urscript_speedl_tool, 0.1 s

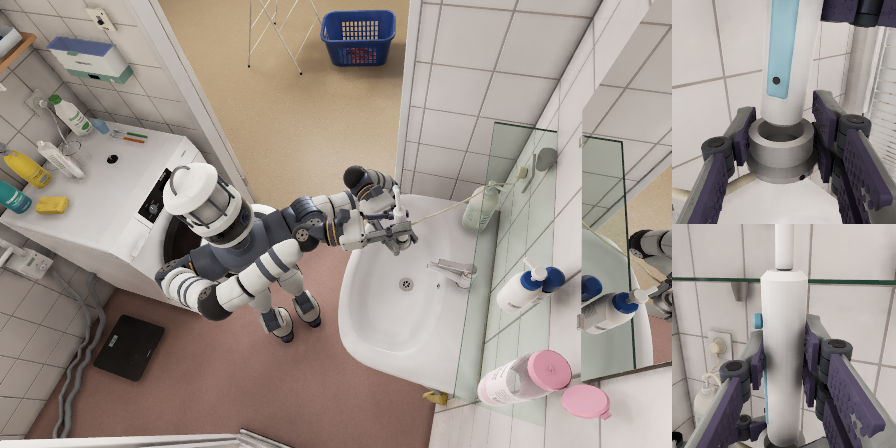R 88 756 420, 99 -11 8, 8 -1 -100, 25. L 96 847 413, 50 3 -87, -87 0 -50, 43. Camera 2053, -8 87 48, 100 9 0

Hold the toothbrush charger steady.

speedl(in_tool([-0.020, -0.001, 0.002, 0.00, 0.00, 0.00]), a=5) # right
rq_move(255) # right
speedl(in_tool([0.000, 0.000, 0.000, 0.00, 0.00, 0.00]), a=5) # left
rq_move(185) # left
